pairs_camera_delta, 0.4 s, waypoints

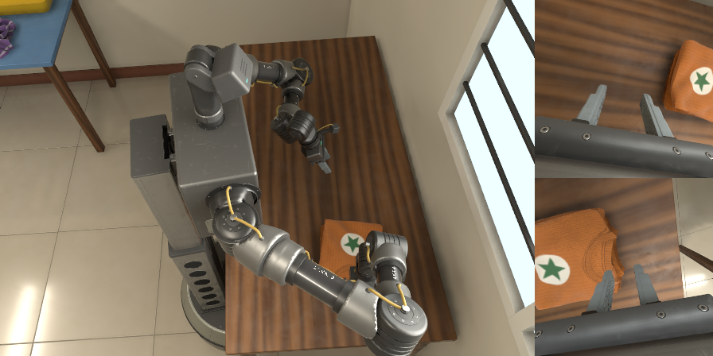R 277 316 1287, 4 52 85, -3 85 -52, 30. L 203 -51 1486, 48 53 70, -4 81 -59, 50. Base. Camera 1427, -4 -53 -85

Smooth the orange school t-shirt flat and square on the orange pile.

R: position x=-70 y=-15 z=+56 rotation rx=+0.5 ry=+7.3 rz=+11.6 grip=-7 | L: position x=+0 y=+0 z=+0 | base forward=+0 left=+0 turn_left=+0.0
